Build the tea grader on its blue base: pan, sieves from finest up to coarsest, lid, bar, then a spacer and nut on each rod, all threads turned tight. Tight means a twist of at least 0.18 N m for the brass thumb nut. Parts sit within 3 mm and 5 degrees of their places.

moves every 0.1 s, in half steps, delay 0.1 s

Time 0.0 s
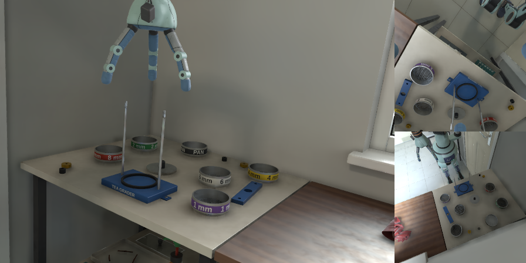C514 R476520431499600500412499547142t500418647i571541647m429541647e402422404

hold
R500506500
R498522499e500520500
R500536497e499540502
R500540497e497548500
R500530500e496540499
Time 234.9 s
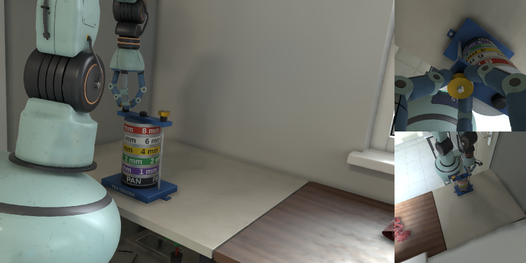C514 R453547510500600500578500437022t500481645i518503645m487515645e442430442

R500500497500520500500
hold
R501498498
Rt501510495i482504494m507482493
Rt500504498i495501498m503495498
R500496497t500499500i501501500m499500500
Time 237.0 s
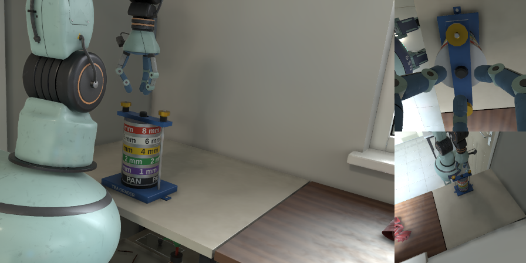C514 R464534501500600500587500550037t500474647i523513646m477513647e434430431

R537500475500406497500
R537504475500404497500
R537506472498402499500
R536508474498404499500
R535512476498406499500
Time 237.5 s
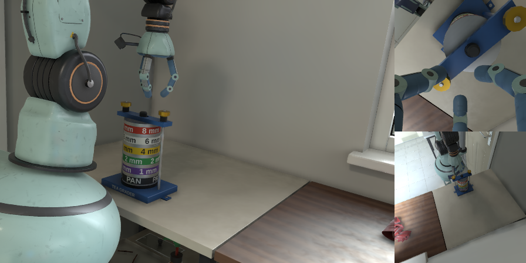C514 R475536493499600500507500600037t500474647i523513646m477513647e430431432

R531516478500408497500
R528520481500414497500
R520526485498420499500
R513530492498430499500
R505536496500448497500
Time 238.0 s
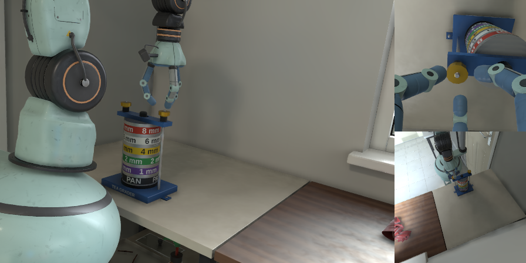C514 R480541490500600500442500582037t500474647i523513646m477513647e431430437

R501538498500466497500
R500524500500484500500
R500506500500494500500
hold
hold
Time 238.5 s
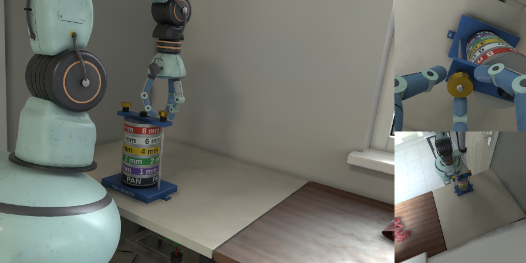C514 R480547489500600500429500571037t500474647i523513646m477513647e433430440

R500500500500504500500t500505500i496498500m504498500
R500500500500508500500
R500500500500508500500t500505500m504498500
R500500500500512500500t500505500i496498500m504497500
R500500500500546500500t500501500i496498500m504497500
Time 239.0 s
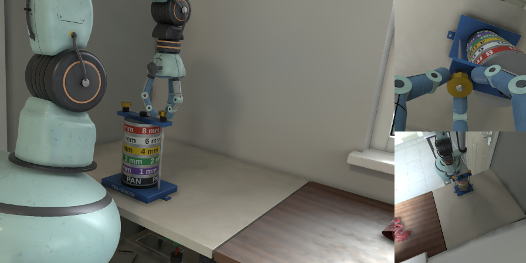C514 R481547489500600500434500576028t500479647i519511646m481511647e433430440

R500500500500580500500m501500500
R499502502502596501500t500502499i499500500m502499499
R500502500502600501500t500508497i493497497m508494496
R500500500500600500500t500513495i486493493m514490493
R500500500500600500500t500514494i486492492m514488492
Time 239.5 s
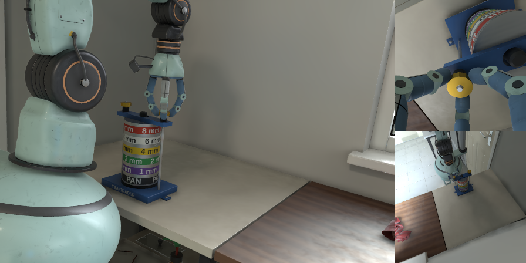C514 R481547489501600500514500599024t500480647i518508646m486514646e433430440

R498500499502600501500t500515493i483494491m513484491
R498500499502600501500t500515493i481496491m511481491
R500498500502600501500i481500492m509479491
R500498500502600501500i480502492m508477491
R500498500500600500500
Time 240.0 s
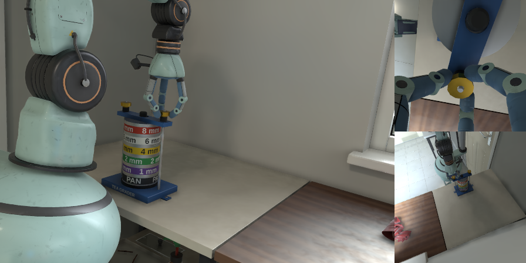C514 R480547489500600500588500548022t500482646i519503645m489517646e433430440

R500498500500602500500i479503492m507475491
R500498500502604501500
R501498498502596501500i478505492m507474490
R501498498500562500500t501514493i478507492
hold
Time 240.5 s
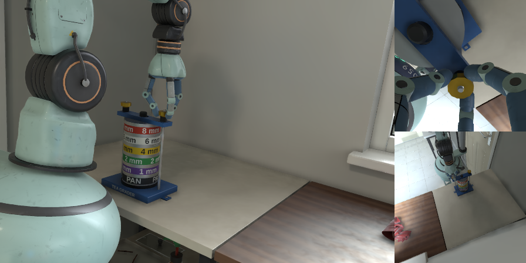C514 R480547490500600499595500470022t500482646i519503645m489516646e434430441

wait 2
Rt501507497i488502497m504487496
R501496498t500499500i500499500m501500500
Rt500498500i502501500m498501500
R500496500t500496500i503503500m496501500
R500496500t500490500i508509500m488503500
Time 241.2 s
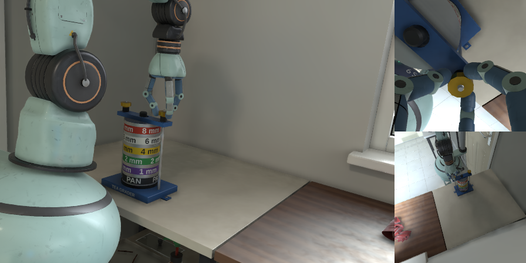C514 R481547489500600499595500468027t500479646i521502645m488518646e433430440

R500494500t500478500i520517500m476507500
R498482499i515516501m479505501
R498464499i509511501m485502501
R500438500
R500420500i500502500
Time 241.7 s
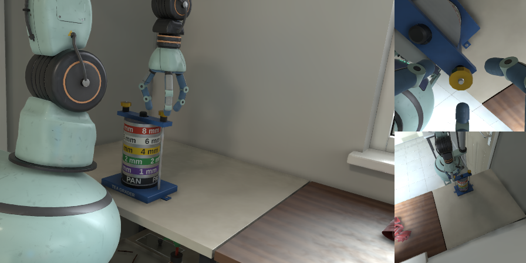C514 R480541489500600500595500468069t500457646i537520647m465522647e429430436

R498412499
R498416499
R500432500
R500452500
R502476501m500499500
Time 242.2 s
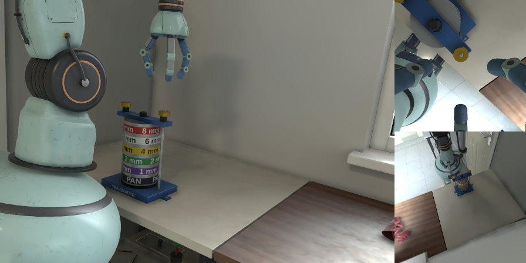C514 R480519489500600500595500468070t500457646i537521646m463522647e423431429

hold
R500500500
hold
hold
hold
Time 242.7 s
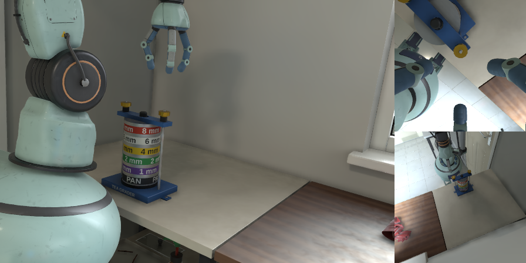C514 R480517489500600500595500468070t500457646i537521646m463521647e423431429

hold
hold
hold
hold
hold
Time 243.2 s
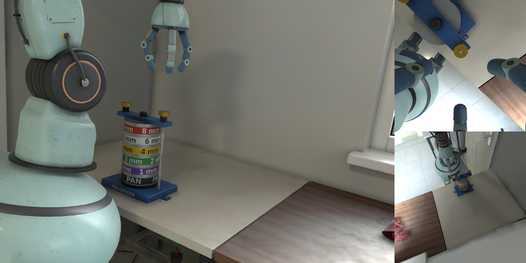C514 R480518489500600500595500468070t500457646i537521646m463521647e423431429

done
